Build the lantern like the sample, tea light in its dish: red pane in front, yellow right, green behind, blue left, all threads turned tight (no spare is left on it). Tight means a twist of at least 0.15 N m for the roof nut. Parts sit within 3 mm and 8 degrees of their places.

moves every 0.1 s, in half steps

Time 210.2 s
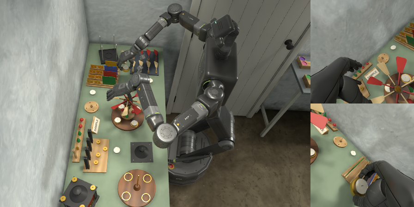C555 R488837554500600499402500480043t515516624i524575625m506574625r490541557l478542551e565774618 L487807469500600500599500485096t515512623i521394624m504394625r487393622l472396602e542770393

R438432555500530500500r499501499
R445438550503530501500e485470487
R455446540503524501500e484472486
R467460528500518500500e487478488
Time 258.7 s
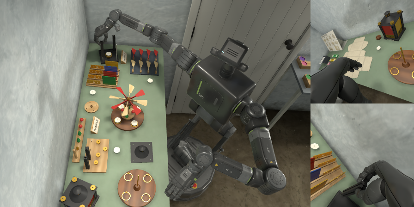C555 R446829597499600498407498464012t515532624i524560625m506559625r490543556l478542551e539789579 L559806350500600500574500567096t515512623i521394624m504394625r487393622l472396602e653770344

R501558497e499528489
R501548497
R501532497
R501518497t501513497i498493498m500494498
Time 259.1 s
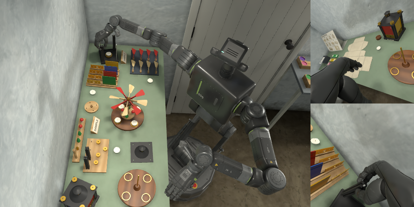C555 R446840597498600498407498464012t516532624i524560625m506559625r490543556l478542551e539793577 L559806350500600500574500567096t515512623i521394624m504394625r487393622l472396602e653770344

R502510499t500504499i499498499m500498499
R501506497t500499500i500501500m500501500
Rm500501500
Rt500499500i500502500m500502500
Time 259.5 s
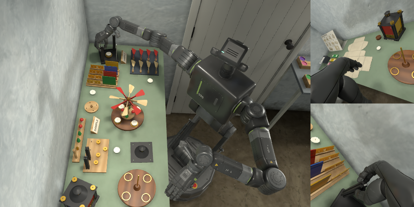C555 R446842597498600498407498464016t515530625i524562625m506561625r490543556l478542551e538794577 L559806350500600500574500567096t515512623i521394624m504394625r487393622l472396602e653770344

Rt500498500i500502500m500502500
Rt500495500i500506500m500507500r500499501l500499501
Rt500495500r500500503l500500503
Rr500498506l500499504
Rr500499504l501498506
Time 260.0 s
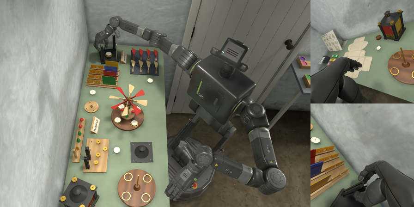C555 R446842597498600498407498464027t515525625i524568625m506567625r490542559l478541554e538794577 L559806350500600500574500567096t515512623i521394624m504394625r487393622l472396602e653770344

R501482497r501497504
R501460497i500501500m501501500r500498503l501500502
R502434495t500498500i500502500m501503500r500499503l500500502
R501420488i500502500l500500501
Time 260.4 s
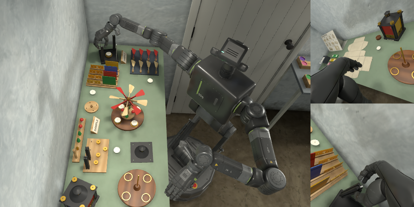C555 R446835597498600498407498464029t515525625i524569625m506569625r490539564l478540558e539792578 L559806350500600500574500567096t515512623i521394624m504394625r487393622l472396602e653770344

R501424457
R501440421500502500500r500501501l501499501
R501462394500506500500
R500478384500508500500
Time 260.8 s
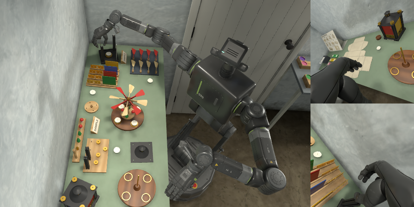C555 R447823583498600499406498466032t515523625i524570625m507571625r490540565l479539560e543791580 L559806350500600500574500567096t515512623i521394624m504394625r487393622l472396602e653770344

R500492379500506500500r500500501e512512501
R500498379499506498500e504508498
R500498379499506498500e494502496
R500498379500506500500e485492496
